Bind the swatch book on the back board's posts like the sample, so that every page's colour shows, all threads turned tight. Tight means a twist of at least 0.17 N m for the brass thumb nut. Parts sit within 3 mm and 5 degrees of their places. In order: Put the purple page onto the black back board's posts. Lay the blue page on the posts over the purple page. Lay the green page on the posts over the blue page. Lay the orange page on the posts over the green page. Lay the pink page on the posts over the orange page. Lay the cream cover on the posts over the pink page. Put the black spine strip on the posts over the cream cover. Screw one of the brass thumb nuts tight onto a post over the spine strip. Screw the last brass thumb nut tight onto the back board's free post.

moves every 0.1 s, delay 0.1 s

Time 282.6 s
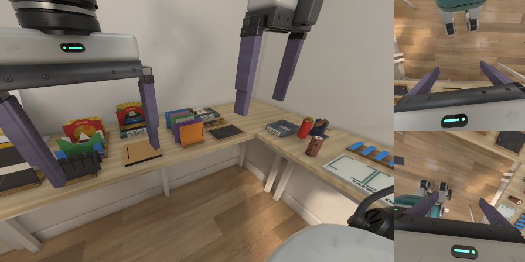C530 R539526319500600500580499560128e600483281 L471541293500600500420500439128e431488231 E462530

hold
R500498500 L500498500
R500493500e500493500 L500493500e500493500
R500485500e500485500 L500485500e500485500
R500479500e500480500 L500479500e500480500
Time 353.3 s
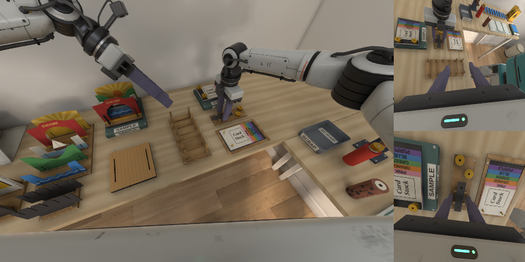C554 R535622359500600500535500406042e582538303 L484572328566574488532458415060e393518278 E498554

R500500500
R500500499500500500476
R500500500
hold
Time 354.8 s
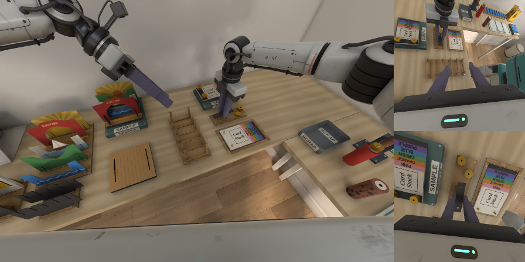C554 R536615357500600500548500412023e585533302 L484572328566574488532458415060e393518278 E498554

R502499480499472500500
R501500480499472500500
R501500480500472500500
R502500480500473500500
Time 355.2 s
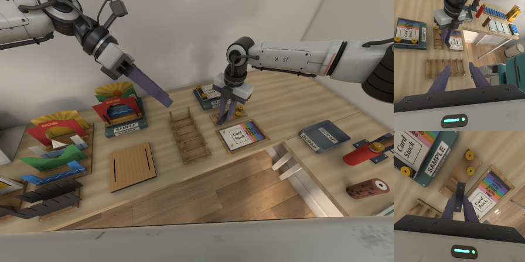C554 R536614348500600500580500440023e591532300 L484572328566574488532458415060e393518278 E498554

R502500480499473500500
R502500480499472500500
R502500480500472500500
R502500480500472500500
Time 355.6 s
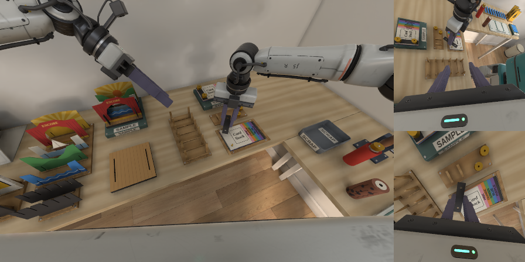C554 R537614339500600500598500479023e597531298 L484572328566574488532458415060e393518278 E498554

R502500480500472500500
R502500481499474500500
R501504485499478500500
R501508489500484500500
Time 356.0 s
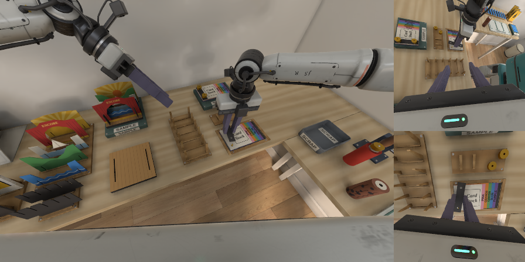C554 R538614331500600500598500521023e602531295 L484572328566574488532458415060e393518278 E498554

R500509494500492499500
R500507498
R500504500500500500500
R500502500
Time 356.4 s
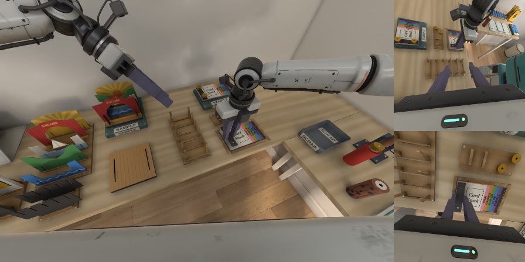C554 R538617328501600500594499535023e603532295 L484572328566574488532458415060e393518278 E498554

hold
hold
R500502500
R500505500e498500501
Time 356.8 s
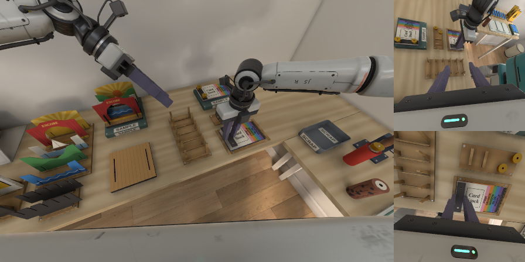C554 R538618328500600500594500535023e603533295 L484572328566574488532458415060e393518278 E498554

R500508500e498500501
R500509501
R500507500
R500505500 L500500500
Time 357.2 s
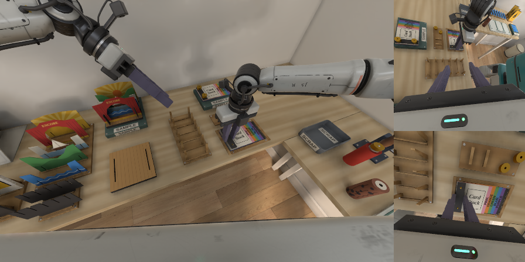C554 R538621328500600500594500535023e602533295 L484572328566574488532458415060e393518278 E498554

hold
R500501500
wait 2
R500500500500500500518
hold
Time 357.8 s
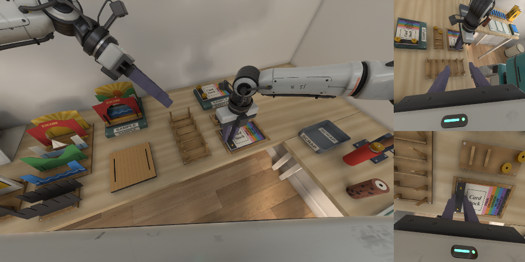C554 R538622328500600500594500535023e602534295 L484572328566574488532458415060e393518278 E498554

hold
hold
R500499500
R500494500500501500500
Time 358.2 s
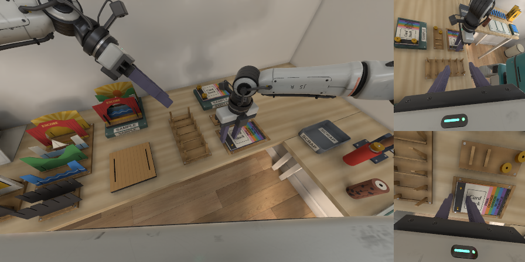C554 R538622328500600500594500535041e602534295 L484572328566574488532458415060e393518278 E498554

R501488501500503500500
R504484510500505500500
R509484520500506500500
R514491531500507500500
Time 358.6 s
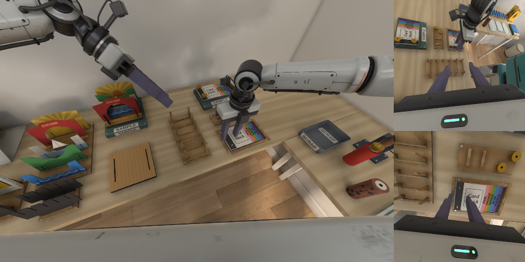C554 R539618330500600501595500531041e603532295 L484572328566574488532458415060e393518278 E498554

R518500540500507500500
R519505543500507500500
R519505542500507500500
R518504540501506500500
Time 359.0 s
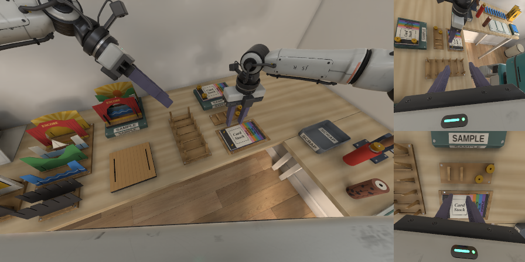C554 R546616345500600500598500521041e600533296 L484572328566574488532458415060e393518278 E498554

R517504536501506500500
R512503526501505500500
R507502516501504500500
R503501508
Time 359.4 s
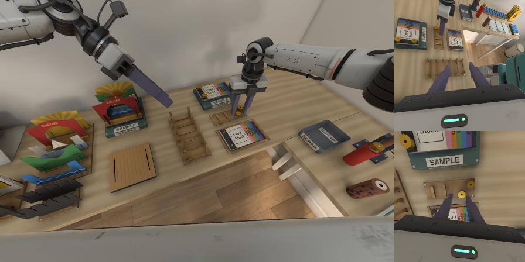C554 R553618360499600499599501512041e594536299 L484572328566574488532458415060e393518278 E498554

hold
R500500500
hold
hold
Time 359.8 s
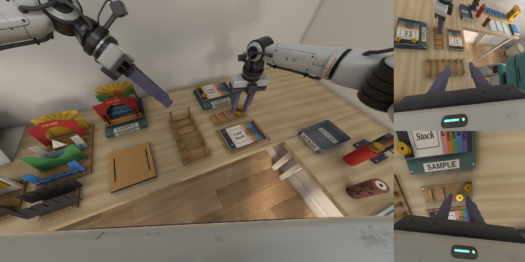C554 R554618362500600500599500510041e593536299 L484572328566574488532458415060e393518278 E498554

R500505500
R501509500
R501512499
R501510499
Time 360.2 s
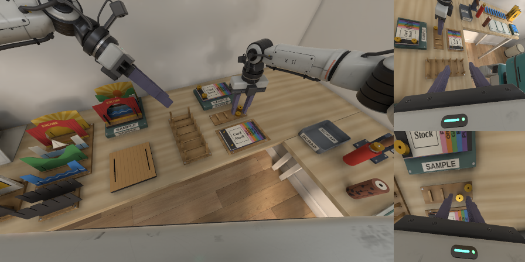C554 R554620362500600500599500510041e593537299 L484572328566574488532458415060e393518278 E498554

R500506500
R500502500
hold
R500500500500500500472
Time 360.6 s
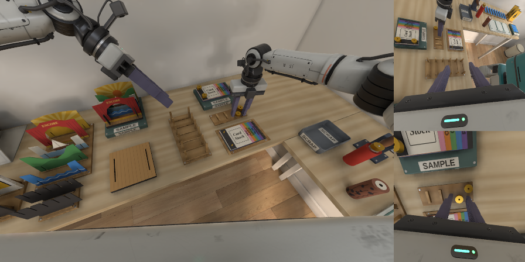C554 R554623362500600500599500510041e593539299 L484572328566574488532458415060e393518278 E498554

hold
R500500500
hold
hold
hold
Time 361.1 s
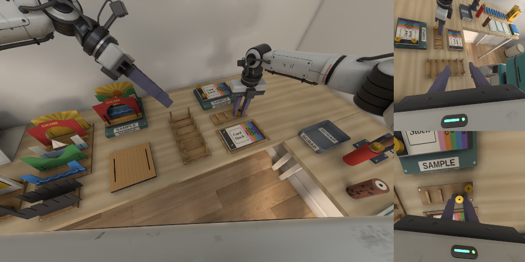C554 R554623362500600500599500510024e593539299 L484572328566574488532458415060e393518278 E498554

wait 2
R500494500500497500500
R499487499500494500500
R494480492500490500500
R488477483500486499500
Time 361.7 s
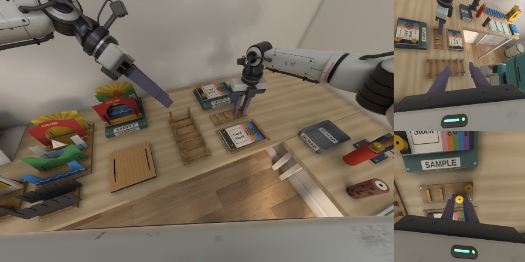C554 R554620362500600500599500515024e593537299 L484572328566574488532458415060e393518278 E498554

R481484473500485499500e509485496 Le500499500
R475494465499485500500
R472499462499485500500
R473501462499485500500
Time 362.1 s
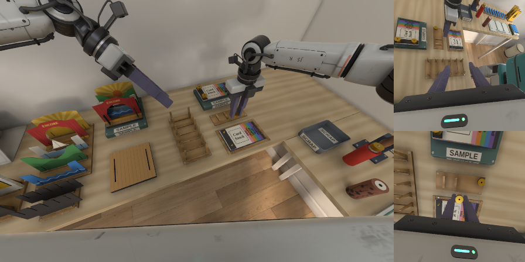C554 R546614351500600501593499536024e597532298 L484572328566574488532458415060e393518278 E498554

R476503467499485501500
R481505474499486501500
R490507486499489500500
R497508495500492500500
